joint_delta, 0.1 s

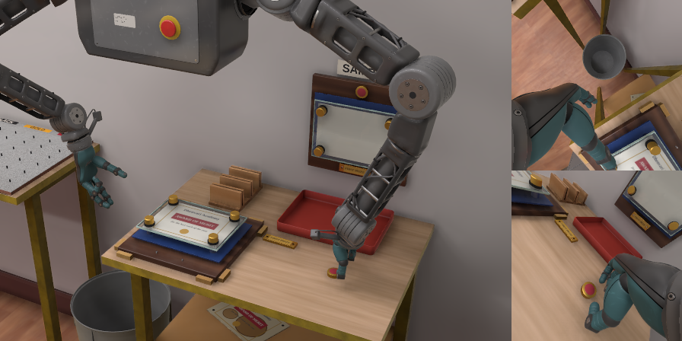R joints -25 70 -64 95 -82 -31 137, 102 -386 22, -2 -1 -100, 94 35 -3, 25, tips 16 19 106, 16 75 107, 6 43 74, -10 40 66. L joints -58 44 -8 114 50 -42 97, 89 241 94, 0 -87 -50, 0 -50 87, 96, tips 15 12 123, 24 -106 124, 6 -106 125, -10 -41 66. Torso joints 612. Base. Camera -1231 -764 1025, 80 36 -47, 42 -91 1

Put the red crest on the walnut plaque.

R499500500502504499496501t500499500i500500500m500500500r500500500 Lt500500500i500500501m500500500r500500500 B500500500
